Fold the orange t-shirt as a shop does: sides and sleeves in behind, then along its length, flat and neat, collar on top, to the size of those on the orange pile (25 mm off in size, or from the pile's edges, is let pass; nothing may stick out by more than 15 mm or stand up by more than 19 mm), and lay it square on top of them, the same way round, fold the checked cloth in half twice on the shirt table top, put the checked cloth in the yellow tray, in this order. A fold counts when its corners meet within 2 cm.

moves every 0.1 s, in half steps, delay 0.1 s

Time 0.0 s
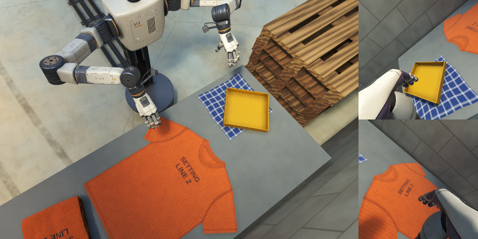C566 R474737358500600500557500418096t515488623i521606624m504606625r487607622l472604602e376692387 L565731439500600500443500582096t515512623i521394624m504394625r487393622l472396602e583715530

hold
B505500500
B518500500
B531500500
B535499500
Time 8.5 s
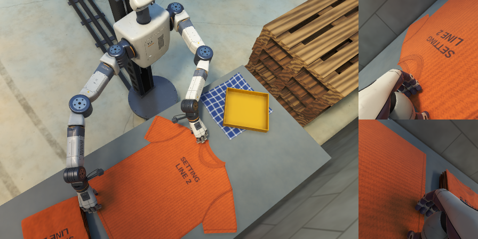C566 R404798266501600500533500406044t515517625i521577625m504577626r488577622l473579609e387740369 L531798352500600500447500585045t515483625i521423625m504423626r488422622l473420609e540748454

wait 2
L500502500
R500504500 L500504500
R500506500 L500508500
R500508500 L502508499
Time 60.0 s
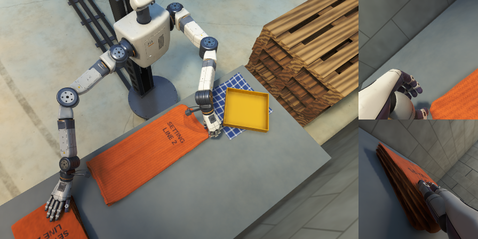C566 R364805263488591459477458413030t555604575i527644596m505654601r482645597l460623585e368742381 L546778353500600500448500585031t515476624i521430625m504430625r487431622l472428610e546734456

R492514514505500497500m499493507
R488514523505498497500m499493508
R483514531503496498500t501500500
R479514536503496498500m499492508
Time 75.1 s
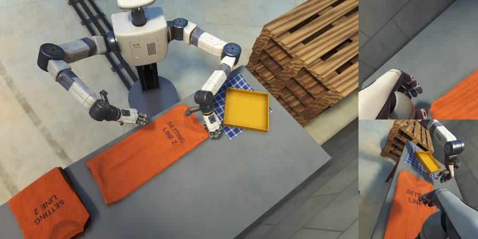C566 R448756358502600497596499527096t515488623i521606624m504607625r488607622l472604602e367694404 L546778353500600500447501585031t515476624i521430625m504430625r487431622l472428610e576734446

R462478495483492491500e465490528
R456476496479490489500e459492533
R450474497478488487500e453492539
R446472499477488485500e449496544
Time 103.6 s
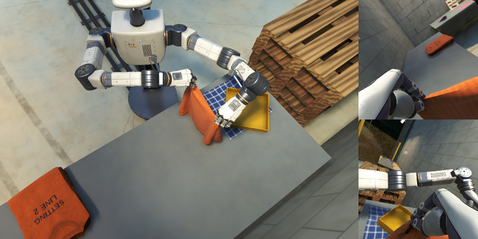C566 R519720395548584525586449506000t515542624i522549625m508552627r487547622l473549609e401717396 L548720344479597489571523566001t515464626i522448626m504448626r487453621l473451609e568722430

R459510478498498504500 L457510479500500500500
R460516479499500505500 L462516478502500499500
R465522484499500505500 L464524482501500497500
R468530484498500504500e473510497 L467530483
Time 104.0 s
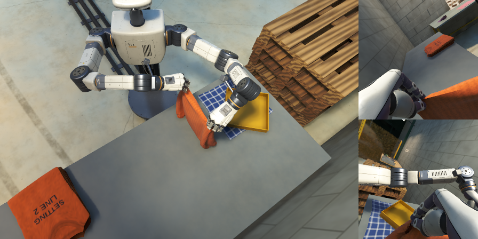C566 R511722391546585524587451506000t515542624i522549625m508552627r487547622l473549609e394719395 L540722339479597489571523566001t515464626i522448626m504448626r487453621l473451609e566723427

R470534485498500504500e471510498 L469534483501500497500
R470536485499500505500 L470534485
R471536487499500505500 L471534487
R473534486498500504500 L471534487502500499500
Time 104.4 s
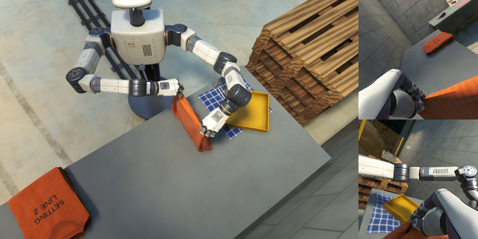C566 R505730387543587523588454507000t515542624i522549625m508552627r487547622l473549609e389722395 L533729336481598490572521566001t515464626i522448626m504448626r487453621l473451609e565726425

R473534486498500504500 L472536484
R471536487499500505500 L470536485501500497500
R471534487499500505500 L470536485
R471534487498500504500 L471534487t505459479
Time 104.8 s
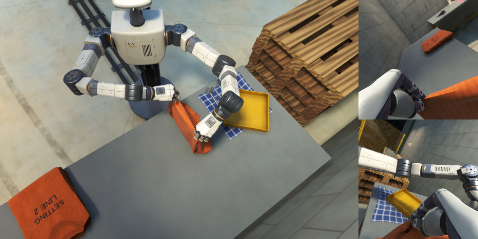C566 R499737384541589522590457508000t515542624i522550625m508552627r487547622l473549609e384725394 L527736333482598491572519567001t515464626i522448626m504448626r487453621l473451609e563730424

R471534487498500504500e478510502 L472534484501500497500
R470536485499500505500 L472534484
R472536484499500505500 L470534485
R473536486498500504500 L470536485e491508489
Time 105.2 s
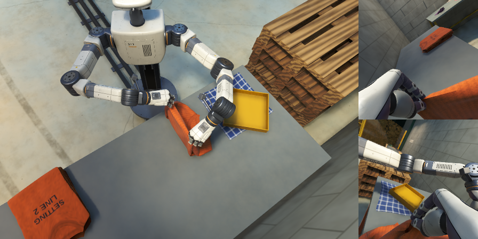C566 R493744381538590520591460509000t515542624i522550625m508552627r487547622l473549609e379728395 L521743330484598491572518567001t515464626i522448626m504448626r487453621l473451609e562733421

R473534486496500505500 L470536485502500499500
R471534487497500506500 L471534487501500497500
R471536487 L470534485501500497500
R471536487498500504500 L470536485
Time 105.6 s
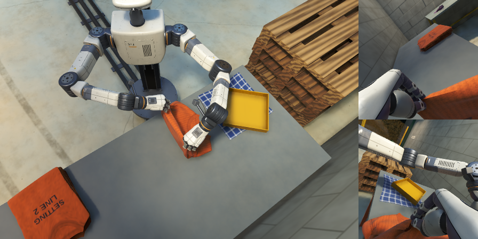C566 R487751378535592518592463509000t515542624i522550625m508552627r487547622l473549609e375732395 L515751327485598492572517567001t515464626i522448626m504448626r487453621l473451609e559735420

R470536485498500504500 L472536484502500499500
R470536485499500505500e480510505 L472536484
R473536486499500505500e484506505 L470534485501500497500
R473534486499500505500 L471534487
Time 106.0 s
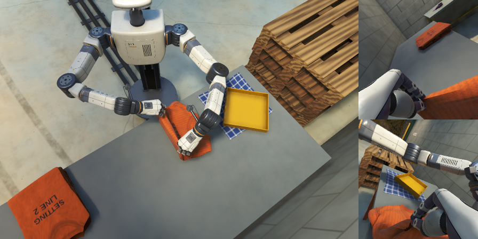C566 R481759375533593517593466510000t515542624i522550625m508552627r487547622l473549609e371735396 L510758324485599493573516567001t515464626i522448626m504448626r487453621l473451609e556738417

R473534486498500504500 L470534485
R471534487498500504500 L472534484499500498500
R471536487496500505500 L470536485501500497500
R471534487497500506500 L470536485e480502486
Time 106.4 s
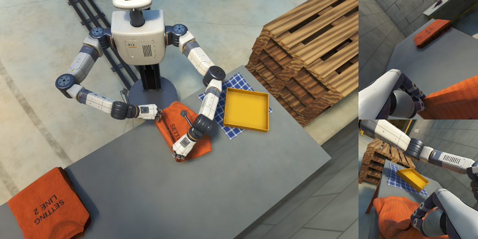C566 R476766372530594516594468510000t515542624i522550626m508552627r487547622l473549609e368738397 L504765321487599493573514567001t515464626i522448626m504448626r487453621l473451609e552741414

R473534486 L472536484501500497500
R472536484499500505500 L473534486
R471536487 L470534485
R470534485498500504500e484504505 L470536485502500499500
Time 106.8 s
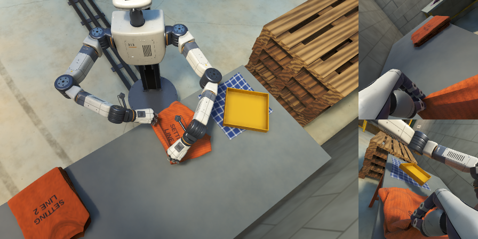C566 R470773369526595514595472511000t515542624i522550626m508552627r487547622l473549609e365741398 L498773318488599494573513567001t515464626i522448626m504448626r487453621l473451609e548742411

R471536487498500504500e487504505 L472536484501500497500
R473536486497500506500e490510506 L472536484501500497500
R473534486e490514506 L470534485e469512486
R471536487499500505500 L471536487501500497500
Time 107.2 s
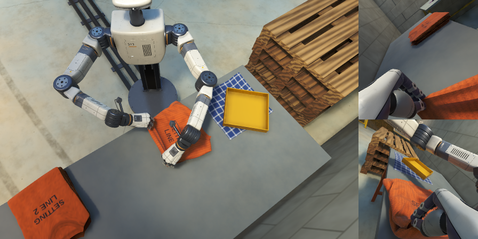C566 R464780366524596513596475511000t515542624i522550626m508552627r487547622l473549609e362743399 L492779314490599495573511567001t515464626i522448626m504448626r487453621l473451609e542744409

R471538487499500505500 L471538487
R472532484496500505500 L471530482
R470536485496500505500 L470536485501500497500
R471534487499500505500 L470534485
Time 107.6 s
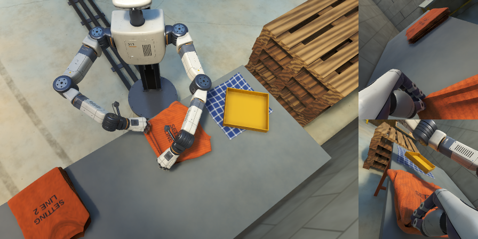C566 R458788363521597511597478512000t515542624i522550626m508552627r487547622l473549609e360746400 L486787311491599495573510567001t515464626i522448626m504448626r487453621l473451609e534748406

R471534487499500505500 L470534485
R473530486498500504500 L473530486
R477524488498500504500 L477524488501500497500
R483518491 L482516492
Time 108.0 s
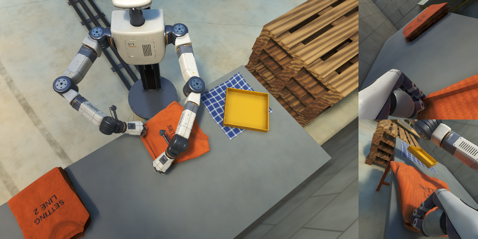C566 R453794360518598509597481512000t515542624i522550626m508552627r487547622l473549609e358749401 L480794309492600496574509567001t515464626i522448626m504448626r487453621l473451609e526750404

R488512495499500503500 L487510494
L495506496
R497504499
hold
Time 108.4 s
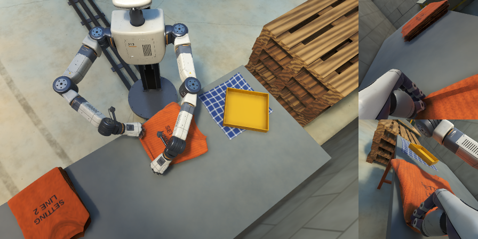C566 R451796359517598509598482512000t515542624i522550626m508552627r487547622l473549609e358750401 L478795308493600496574508567001t515464626i522448626m504448626r487453621l473451609e521750403

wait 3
R500500500t504532483i496481491m497487493r500501500l499502500 Lt504462482i497520491m501510495r500498501l499499500
R500498500t502514493i498495497m496498497r499508501l498508501 L499500498t502479491i499504498m500499497r500491501l498492501
R499496498t500491499i500513500m496511498r499518501l498521501 L498496497t500503498i499490500m500487499r500482501l498484501
R496492498t500481500i499518500m497518499r499524502l500521500 L496490498t500514499i499484500m500483499r500482500l500481500
R495480496t501478501i498518500m498516499r501516499e497484499 L496482498t500517499i499483499m500485499r501488500l501486499
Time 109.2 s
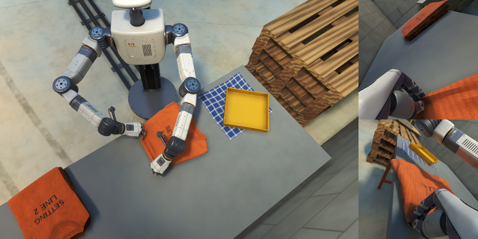C566 R450796359516598509598483512001t515541623i522555625m505557626r487559622l470562611e358749401 L478795307493600496574508567006t515463624i521442627m504441625r487442622l471441610e520750402

R496470498t500485501i499513500e496480500 L496470498t500515500i500487498m500491500r501491499l501493499
R499456498t500495500i499505499m500503499l501503499e497474499 L497456499t500505500i500496499m500497500l501495499
R500446500i500501500 L500446500t500500501r500496500
R504438502t500501500 L503438501t500498500
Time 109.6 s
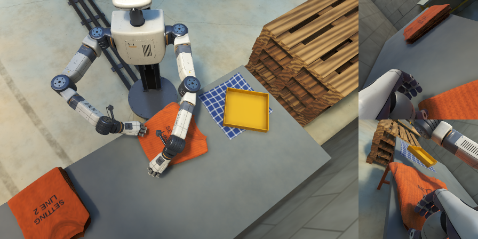C566 R450789359516598509598483512033t515522624i521571625m504571625r488570621l472572609e357746401 L477788307493600496574508567035t515479624i521428625m504429625r488430621l472429609e520747402

R506438503 L506440503
R505460504 L505460504l500499500
L504484502
R500500500
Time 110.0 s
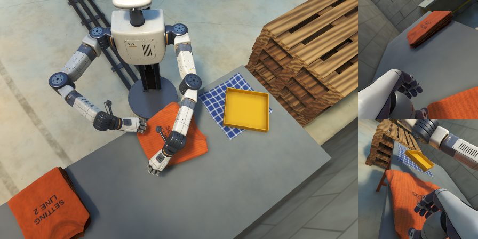C566 R451779360516598509598483512033t515523624i521571626m504571625r488570621l472573609e357741401 L478778308493600496574508567032t515477624i521429625m504429625r488429622l472427609e521742402

hold
hold
hold
L513500506498496501500
L527498514498492501500e565502515
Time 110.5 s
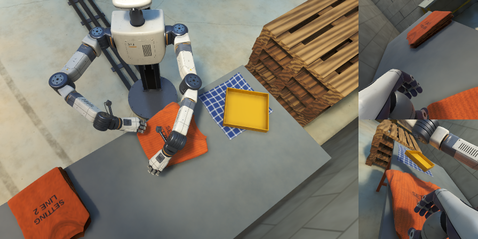C566 R450779359516598509598483512033t515523624i521571626m504571625r488570621l472573609e357741401 L478778307493600496574508567032t515477624i521429625m504429625r488429622l472427609e521741402

L546496524496488500500e592506527
L562494533494484501500e607506536
L577494543490480503500
R500500500 L591492551488476503500
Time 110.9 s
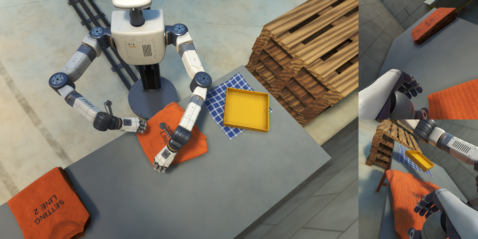C566 R451779359516598509598482512033t515523624i521571626m504571625r488570621l472573609e357741401 L486777312493599492568510573032t515477624i521429625m504429625r488429622l472427609e537742407

L597492554488474503500
L595490555490474503500
L594492553490474503500
L594490553489474502500
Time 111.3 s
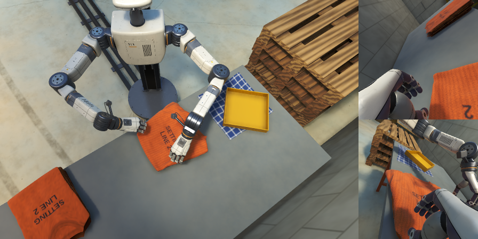C566 R451779359516598509598483512033t515523624i521571626m504571625r488570621l472573609e357741401 L505775322494598482554518582032t515477624i521429625m504429625r488429622l472427609e561744421

L596492552489474502500e573496585
L596492552489474502500e566494584
L596492552488474503500e560496590
L596494552488474503500
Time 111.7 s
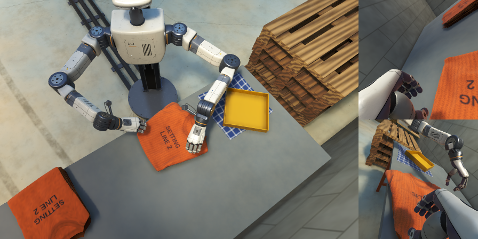C566 R451779359516598509598482512033t515523624i521571626m504571625r488570621l472573609e357740401 L525773333496596473537526589032t515477624i521429625m504429625r488429622l472427609e577743438

L596488552489474502500
L594492553489474502500
L595490551489472502500
L596494552489472502500
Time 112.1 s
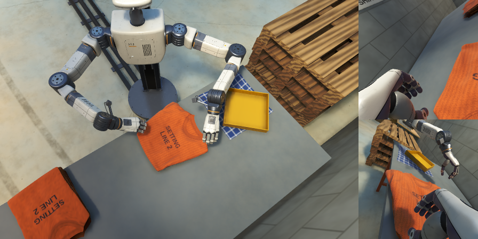C566 R451779359516598509598483512033t515523624i521571626m504571625r488570621l472573609e357740401 L545771343501594465519535592032t515477624i521429625m504429625r488429622l472427609e586744456

L595492551489474502500
L596492552488474503500
L596492552488474503500
L596492552489474502500
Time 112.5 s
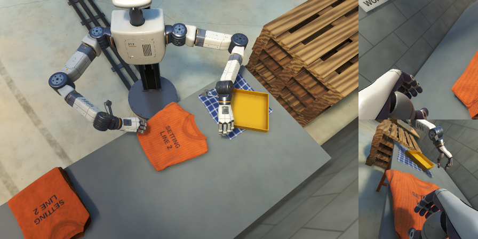C566 R450779359516598509598482512033t515523624i521571626m504571625r488570621l472573609e357740401 L565770354507590458501542591032t515477624i521429625m504429625r488429622l472427609e590742474

L595492551489474502500
L595490551488472503500e500488570
L596492552488472503500e499490566
L593492552489474502500e496490560
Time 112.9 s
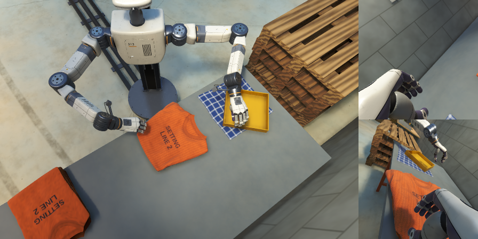C566 R450779359516598509598483512033t515523624i521571626m504571625r488570621l472573609e357741401 L584768364514587452484550585032t515477624i521429625m504429625r488429622l472427609e591739490

L582492544491478501500e496492551
L568494536491480501500
L551496528493484500500
L536498518496490500500
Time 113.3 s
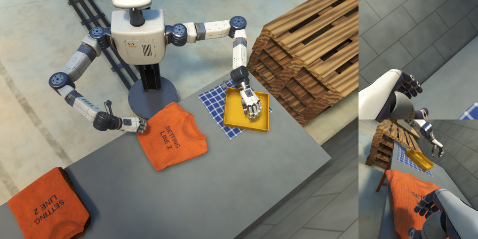C566 R450779359516598509598483512033t515523624i521571626m504571625r488570621l472573609e357741401 L602766374521583449470556577032t515477624i521429625m504429625r488429622l472427609e590737500

L521498511498494501500
hold
L500500500
hold
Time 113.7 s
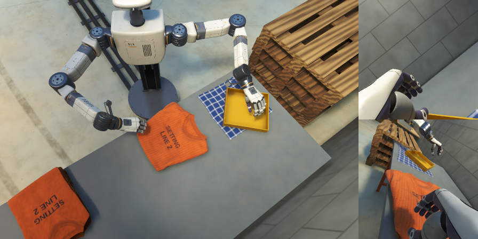C566 R450779359516598509598483512033t515523624i521571626m504571625r488570621l472573609e357741401 L607766376523582448466557575032t515477624i521429625m504429625r488429622l472427609e589737503

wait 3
L498500497
L494500494 B500500502
L493500492500502500500 B500500503
L492500491 B500500504
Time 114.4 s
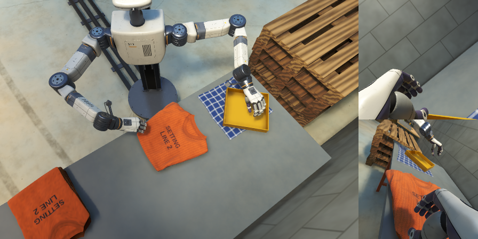C566 R451779359516598509598483513033t515523624i521571626m504571625r488570621l472573609e358741401 L606766376524582448465557575032t515477624i521429625m504429625r488429622l472427609e590737502

L490500487500502500500 B500500506
L487500482500504500500 B500500507
L486500480 B500500508
L482500478500504500500 B500500510
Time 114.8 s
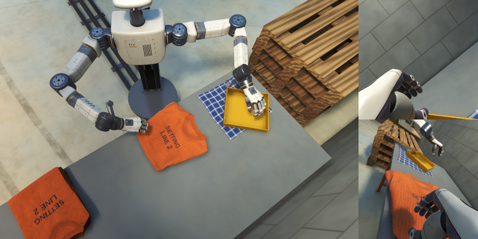C566 R453779359516598509597483514033t515523624i521571626m504571625r488570621l472573609e359741399 L606766376523582448466557575032t515477624i521429625m504429625r488429622l472427609e590737503

L481500476500504500500 B500500511
L478500471500506500500 B500500512
L476502470500506500500 B500500513
L473502467500506500500 B500500515
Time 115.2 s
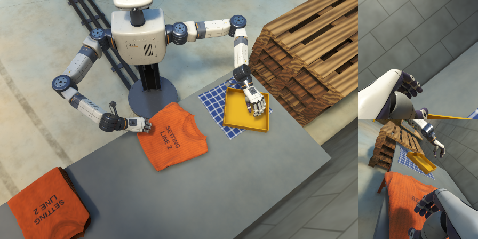C566 R458779360516598510597483517033t515523624i521571626m504571625r488570621l472573609e363741396 L606765376523582448466557575032t515477624i521429625m504429625r488429622l472427609e591738502

L472500465500506500500 B500500515
L470500462500508500500 B500500516
L467500459500508500500 B500500517
L466500458500508500500 B500500519
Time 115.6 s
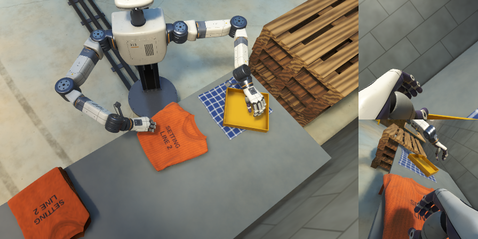C566 R464779360515598511596483522033t515523624i521571626m504571625r488570621l472573609e367741392 L606766376523582448466557575032t515477624i521429625m504429625r488429622l472427609e592740502

L465500456499508498500 B500500520
L462500455500508500500 B500500520
L460500452500508500500 B500500521
L459498450500510500500 B500500521
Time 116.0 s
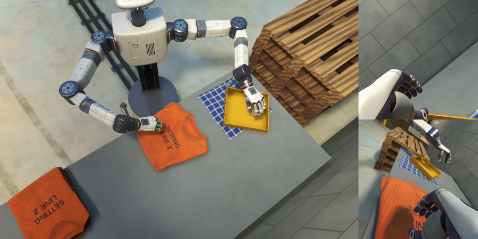C566 R472779361515598511595483527033t515523624i521571626m504571625r488570621l472573609e374741388 L606766376524582448466557575032t515477624i521429625m504429625r488429622l472427609e592741503

L459500450500510500500 B500500522
L458500448500510500500 B500500523
L457500447500510500500 B500500524
L457500447500510500500e500504453 B500500523
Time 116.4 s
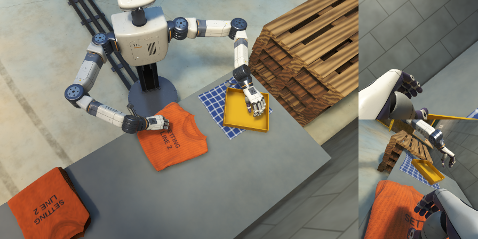C566 R481779363514598512593483534033t515523624i521571626m504571625r488570621l472573609e381741383 L606766376524582448466557575032t515477624i521429625m504429625r488429622l472427609e593743502

L454500446498510501500e499502452 B500500524
L453498444498510501500e498504450 B500500524
L453500444500510500500e498502450 B500500524
L453500444500512500500 B500500525
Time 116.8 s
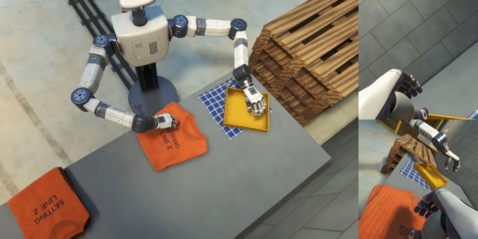C566 R491779366513598513590483540033t515523624i521571626m504571625r488570621l472573609e390741379 L606766376523582448466557575032t515477624i521429625m504429625r488429622l472427609e593744502

L455500443500510500500 B500500525
L452500442500510500500 B500500525
L453500444499510498500 B500500525
L453500444500512500500 B500500525
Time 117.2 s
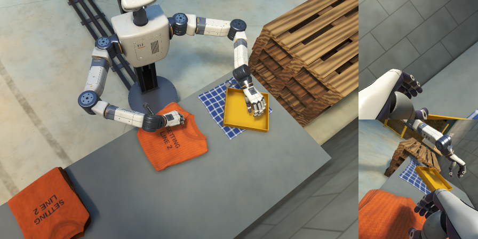C566 R501779369512598514587483547033t515523624i521571626m504571625r488570621l472573609e399741374 L606766376523582448466557575032t515477624i521429625m504429625r488429622l472427609e592745502

L455500443500512500500 B500500525
L455500443500510500500 B500500524
L454500446500510500500 B500500524
L454500446500510500500e492498451 B500500524
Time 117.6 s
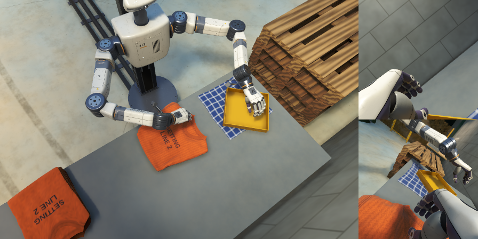C566 R510779374511598515583483553033t515523624i521571626m504571625r488570621l472573609e409741371 L606766376523582448466557575032t515477624i521429625m504429625r488429622l472427609e591746502

L458498448500510500500e492494451 B500500523
L458498448499510498500e491500454 B500500523
L458500448500510500500e490504452 B500500523
L459502450500510500500e491502457 B500500522
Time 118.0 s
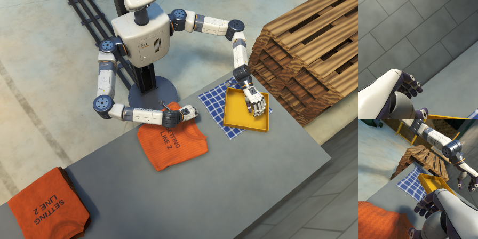C566 R519779378510598516579483559033t515523624i521571626m504571625r488570621l472573609e418741369 L606765376524582448466557575032t515477624i521429625m504429625r488429622l472427609e589746502

L461500453500508500500e491500457 B500500521
L462500455500508500500e491500461 B500500520
L465500456498508501500e491500461 B500500519
L466500458500508500500e491496461 B500500518
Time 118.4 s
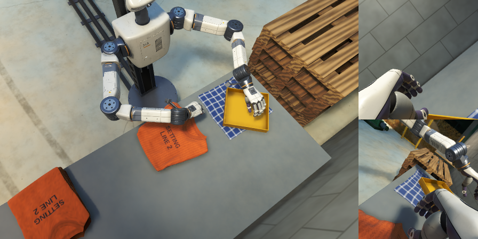C566 R527779383509598517575483564033t515523624i521571626m504571625r488570621l472573609e426741367 L606766376523582448466557575032t515477624i521429625m504429625r488429622l472427609e587746502

L467498459500508500500e491494466 B500500517
L469498463500506500500 B500500516
L472500465500506500500 B500500516
L473500467500506500500 B500500515
